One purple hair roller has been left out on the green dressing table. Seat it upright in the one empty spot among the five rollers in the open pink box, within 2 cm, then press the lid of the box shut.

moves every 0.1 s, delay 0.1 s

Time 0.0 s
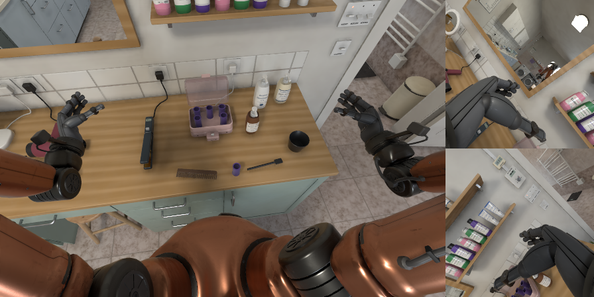C558 R578595342422488561558523578081t513490603i518589604m503590605r489590602e584528267 L417596345553487584582486445081t513510603i518411604m503411605r489410602e420530269

hold
R499501501498499500500
R498502504494498499500
R498502505491496498500
R498500503488494496500
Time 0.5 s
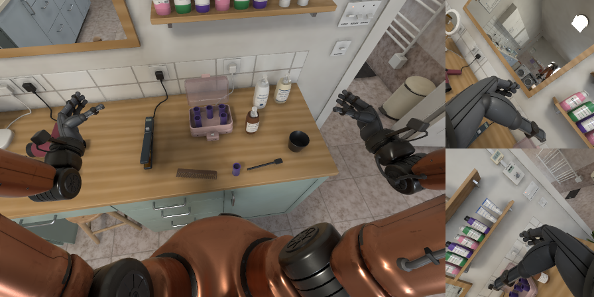C558 R577595344420492560556527578081t513490603i518589604m503590605r489590602e583528266 L417596345553487584582486445081t513510603i518411604m503411605r489410602e420530269

R498499501485493494500
R497498500484494493500
R496499501483496493500
R495501502483498492500
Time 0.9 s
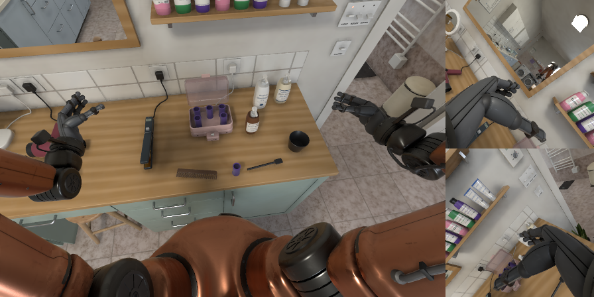C558 R576596344415511552552540576081t513490603i518589604m503590605r489590602e577524262 L417596345554487583582486445081t513510603i518411604m503411605r489410602e420530269

R494503503484500491500
R492505505484501490500
R487509509484503489500
R482513513486505489500t500501500i500499500m500499500r500499500
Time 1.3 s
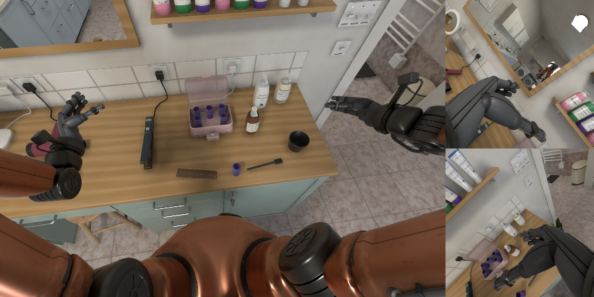C558 R573598346419534547558550564081t513490603i518589604m503590605r489590602e570521257 L417596345554487583582486445081t513510603i518411604m503411605r489410602e420530269

R476519515488507489500t500504501i500498501
R471526516488507490500t500510503i500495502m500496501r500499500
R467531514489507490500t500508502m500497500r500499500
R466535512492507491500t500501500i500499500m500499500
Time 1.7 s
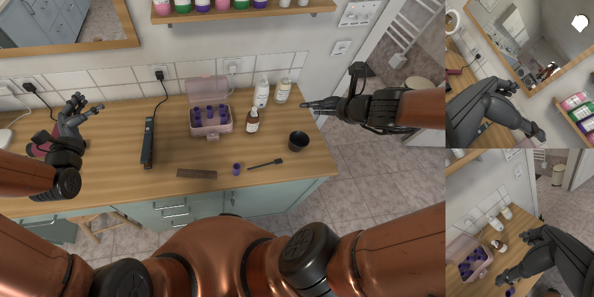C558 R562608352430554546571551549078t513496605i518585605m503587606r489589602e570521259 L417596345554487583582486445081t513510603i518411604m503411605r489410602e420530269

R466538507494507492500t500499500r500497500
R468541503495506492500t500506501i500499500m500499500r500496500
R470542500497505492500t500501500i500503499m500499500e519527549
R472544497498504491500t500512501i500498500m500496500r500497500
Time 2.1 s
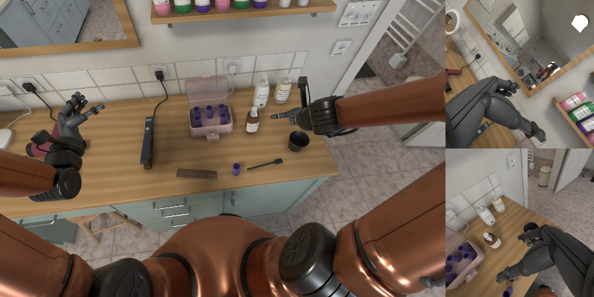C558 R548626355441566546581546537071t513500606i518580607m503586605r490585602e577527275 L417596345553487584582486445081t513510603i518411604m503411605r489410602e420530269

R475545495499503491500t500497499i500502499m500496500
R477546492500503490500t500497499i500503499m500496500r500497500
R479546489501502489500i500505498m500497500
R479547486503500488500t500499499i500504498m500497500r500497500
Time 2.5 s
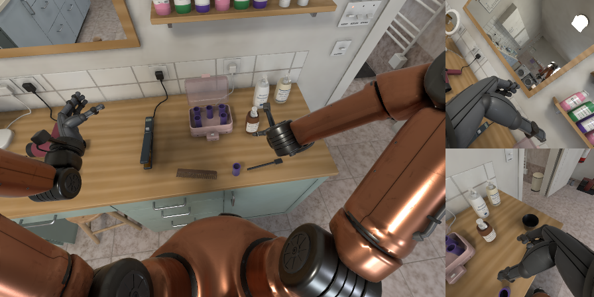C558 R537646353453574548588535533068t513500605i517579607m503582605r490582602e581543299 L417596345553487584582486445081t513510603i518411604m503411605r489410602e420530269

R481547483505499488500i500504498
R482546480507497488500t500502500i500502499m500497500r500497500e472566548
R483542478509495489500t500507501i500503499
R484538476511493490500t501523500i500494501m500493500r500498500 L500499499
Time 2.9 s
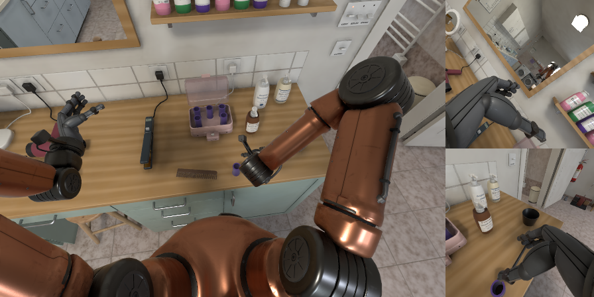C558 R529666345465578552591516538065t513500605i517578607m503578605r490579602e572567321 L417596345553487584582486445081t513510603i518411604m503411605r489410602e420530268

R487529478510493493500t500501500i501498498m500498500r500498500
R490520481508494495500t500504499i500503499m500497499
R495511488505496497500t501517496i500493499m500493499
Rt500494499i500500498m500501500
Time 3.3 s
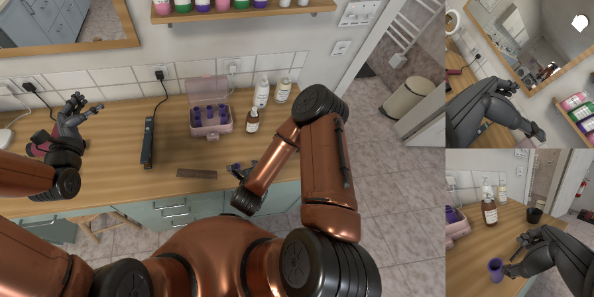C558 R524677337467574559588501548052t513511605i517577607m503574605r490577602e558591331 L417596345554487583582486445081t513510603i518411604m503411605r489410602e420530268

R501501499
R500500500500500500500
R500500500i500502500
Rt500499500i500499500m500498500r500497500
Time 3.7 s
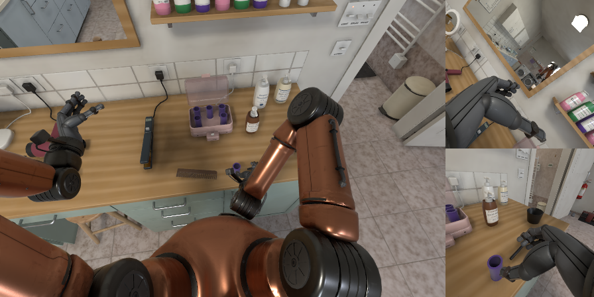C558 R524677336467573559587500549058t513505604i518575605m503575605r490577602e557594332 L417596345554487583582486445081t513510603i518411604m503411605r489410602e420530268

R499505501502500501500t500501500m500498500
R496512503506500503500t500502500m500499500r500499500
R493519506509500505500t500503500i500498500m500499500r500497500
R491522508511500506500t500508500i500495500m500498500r500496500
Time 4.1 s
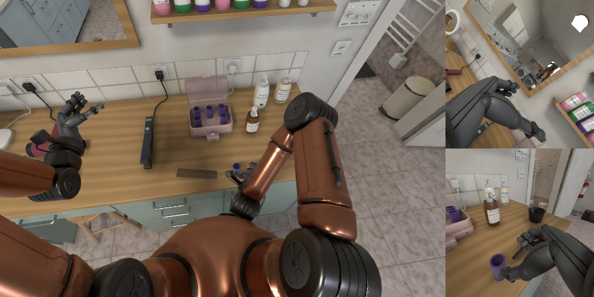C558 R523681337465569563587500549056t513505604i517574605m503574605r490574602e555597332 L417596345554487583582486445081t513510603i518411604m503411605r489410602e420530268

R491521509509500505500t500502500i500498500m500499500
R492518510t500506500i500496500m500497500r500494500
R493514511i500494500m500495500
R494510510m500495500r500495500
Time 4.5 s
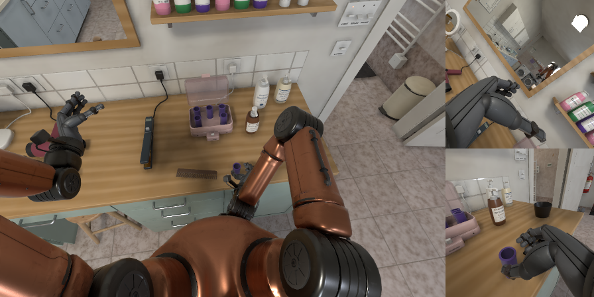C558 R519689342461560570587500549047t513511604i517569605m503571605r490568602e551609332 L417596345554487583582486445081t513510603i518411604m503411605r489410602e420530268

R496506506t500504500i500495500m500495500r500495500
Ri500495500m500495500r500495500
R500500501t500504500m500495500r500495500
R500500500t500504500i500496500m500495500r500495500
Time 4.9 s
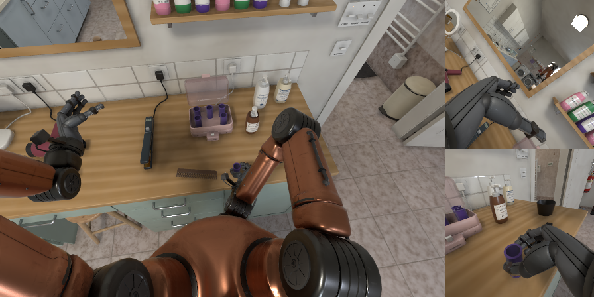C558 R518691344461560570587500549035t513515604i517562605m504565605r490562602e550610331 L417596345554487583582486445081t513510603i518411604m503411605r489410602e420530268

Rt500504500i500496500m500495500r500495500
Rt500504500i500496500m500495500r500495500
Rt500499500i500501500m500495500r500495500
Rt500501500i500499500m500499500r500497500
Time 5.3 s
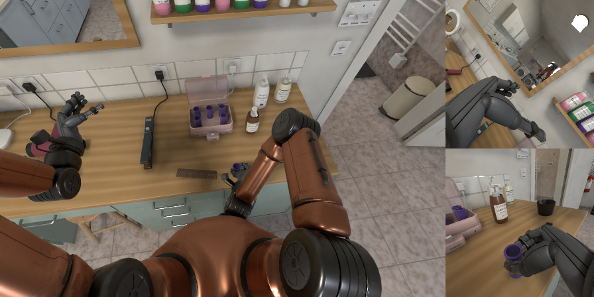C558 R518691344461560570587500549029t513518605i517560605m504559606r490556602e550610331 L417596345554487583582486445081t513510603i518411604m503411605r489410602e420530268

Rt500507498i500497499
R500493501500501500500t500513498i500494499m500499499
R499482501500503500500t501514497i500493499m500496499
R495472508500506500500i500492498m500495498
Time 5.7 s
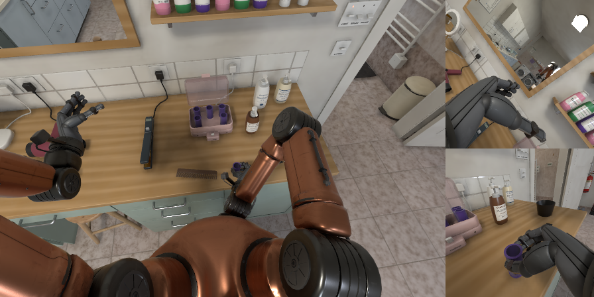C558 R518689345462560570588500548028t513520604i518560605m504560606r490554602e550609332 L417596345554487583582486445081t513510603i518411604m503411605r489410602e420530268

R490466519500508500500i500491498m500494498r500499500
R484467531500508500500
R480474540500508500500
R478480544500508500500e492485501
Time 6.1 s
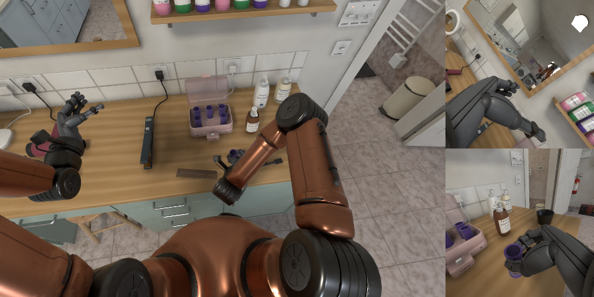C558 R513676355470560574593500538027t513520604i518559605m503559605r490553602e551599333 L417596345554487583582486445081t513510603i518411604m503411605r489410602e420530268

R477481545500508499500e488491501 Le500500501
R477481546501508499500
R476482546500508500500
R477483545500508500500
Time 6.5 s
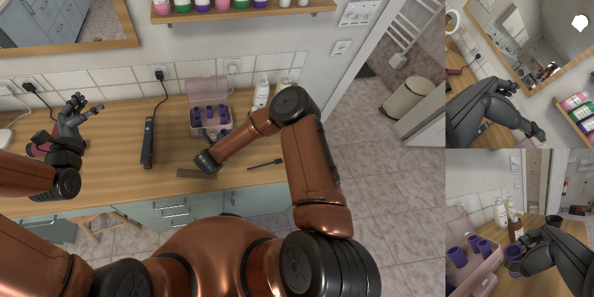C558 R504668374480560577597499526027t513519604i518559605m503559605r490553602e545594333 L417596345554487583582486445081t513510603i518411604m503411605r489410602e420530269

R478488544500508500500
R478494543501508500500
R479498541501507500500
R483501535500506500500
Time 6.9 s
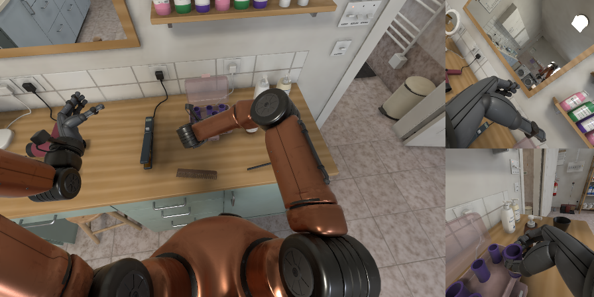C558 R494665393489560579599499514027t513519604i518559605m503559605r490553602e534595332 L417596345553487584582486445081t513510603i518411604m503411605r489410602e420530268

R487501527500504500500
R493501516501502500500
R497500507501501500500
hold
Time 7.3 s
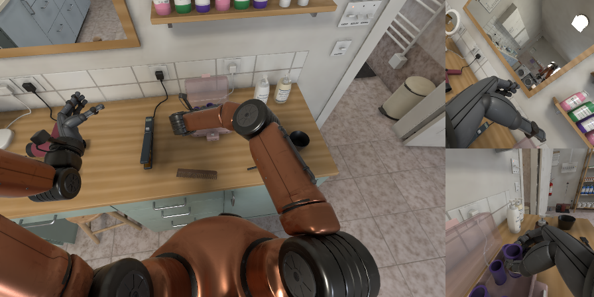C558 R490665403494560579600499509027t513519604i518559605m503559605r490553602e523601330 L417596345553487584582486445081t513510603i518411604m503411605r489410602e420530268

hold
R501500499
R501503499e501506501 L500502500
R500509500e502512500 L500509500e500510500
R500517500e500519500 L500518500e500518500
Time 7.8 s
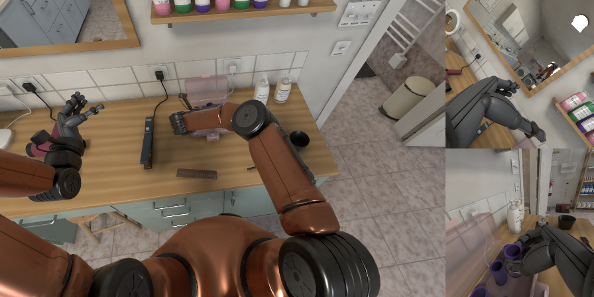C558 R490665404494560580600499508027t513519604i518559605m503559605r490553602e523602330 L417596345554487583582486445081t513510603i518411604m503411605r489410602e420530269

R500524500e500524500 L500524500e499523502
R500526500e499525499 L500526500e499524505
R501524500e499524499 L501524499e499524504
R500520500e500521500 L501520499e500521500
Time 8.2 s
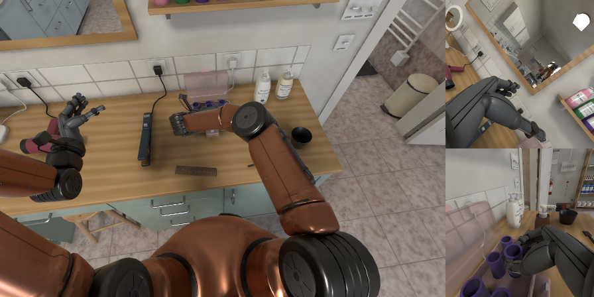C558 R490667404494560580600499508027t513519604i518559605m503559605r490553602e523603330 L417597345554487583582486445081t513510603i518411604m503411605r489410602e419531270

R500514499e501516501 L500514499e501517494
R500506499e501509501 L500507500e502509493
hold
hold
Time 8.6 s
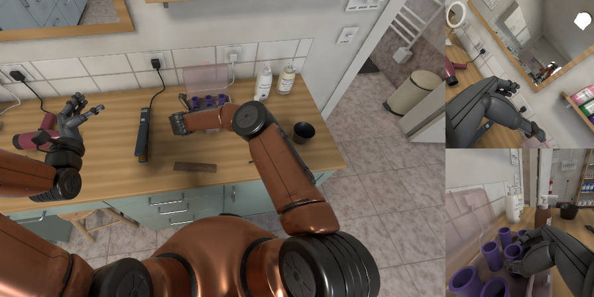C558 R490665403494560580600499508027t513519604i518559605m503559605r490553602e523602330 L417596345554487583582486445081t513510603i518411604m503411605r489410602e420530268

hold
hold
R498504499 L500500499
R497506499t501510498i499494499m500496499
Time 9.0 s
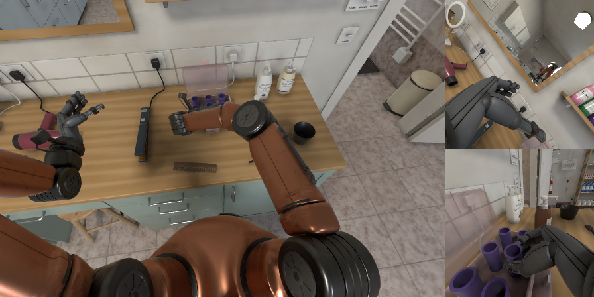C558 R490665404494560580600499508027t513519604i518559605m503559605r490553602e523602330 L417596345554487583582486445081t513510603i518411604m503411605r489410602e420530268

R497504499t500503500i500498500m500499500
Rt500499500i500501500m500501500r500501500
Rt500497500i500503500m500503500r500504500
Rt500495500i500505500m500505500r500506500
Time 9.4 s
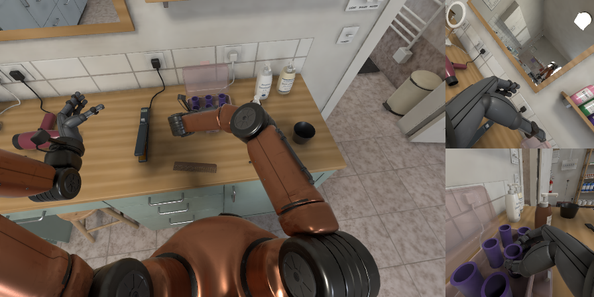C558 R489667403494560580600499509029t513518605i518560606m503560606r490553602e522604330 L417596345554487583582486445081t513510603i518411604m503411605r489410602e420530268

Rt500495500i500505500m500505500r500511500
Ri500503500r500509500
Rr500506500
hold
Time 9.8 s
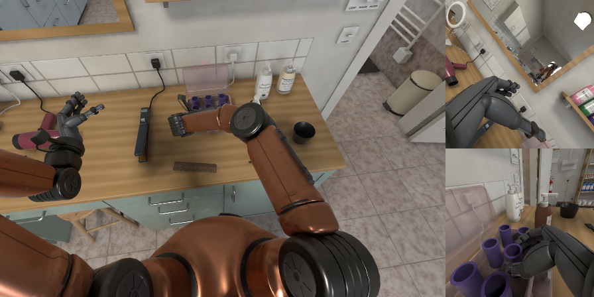C558 R489667403494560580600499509039t513513605i518565605m503565606r490564602e522604330 L417596345554487583582486445081t513510603i518411604m503411605r489410602e420530268

hold
R500498500
R500490499
R499480499
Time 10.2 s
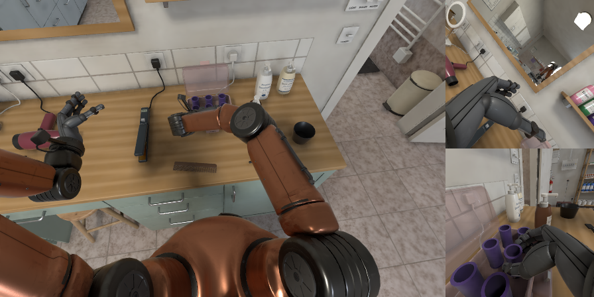C558 R489666403494560580600499509040t513513605i518566605m503565606r490566602e522604330 L417596345554487583582486445081t513510603i518411604m503411605r489410602e420530268

R499472502500497500500
R497468507500494500500
R496469515501489500500
R493473522501484500500
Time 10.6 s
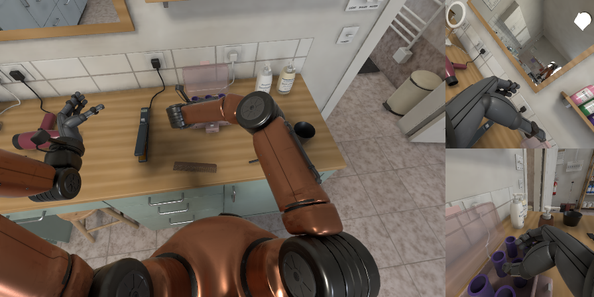C558 R487654405489560579599499515040t513513605i518566605m503565606r490566602e525596331 L417596345554487583582486445081t513510603i518411604m503411605r489410602e420530269

R493474526502482501500
R493475526502482501500
R494475526502482500500
R494474527502482500500
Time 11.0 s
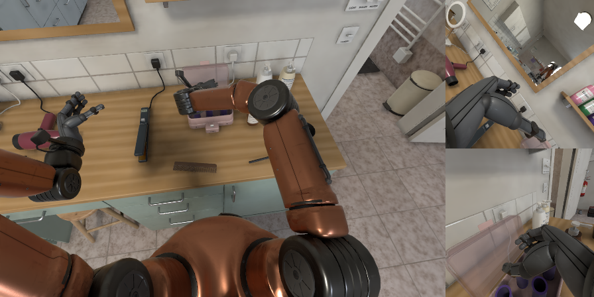C558 R484643416468558575592499540040t513513605i518566605m503565606r490566602e531588331 L417596345554487583582486445081t513510603i518411604m503411605r489410602e420530268

R494474527502482501500
R494475527502482501500
R495477528501482501500
R495479529501482501500
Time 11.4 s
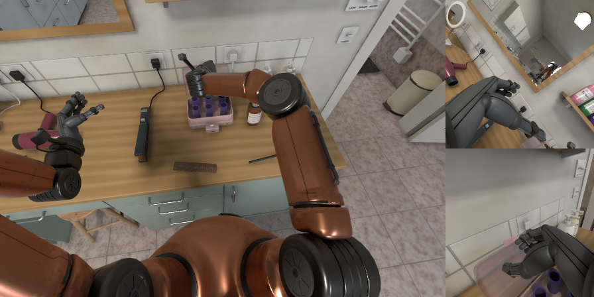C558 R480632428449556565578498563040t513513605i518566605m503565606r490566602e536584332 L417596345554487583582486445081t513510603i518411604m503411605r489410602e420530268

R496487530502482501500
R497497529502483501500
R499509524501485500500
R499515518501487500500
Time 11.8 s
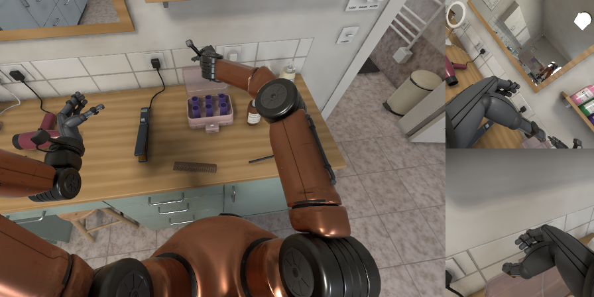C558 R479628440433554551560498580040t513513605i518566605m503565606r490566602e535588332 L417596345554487583582486445081t513510603i518411604m503411605r489410602e420530268

R500516509501492501500
R501514502
R501509499501499500500
hold
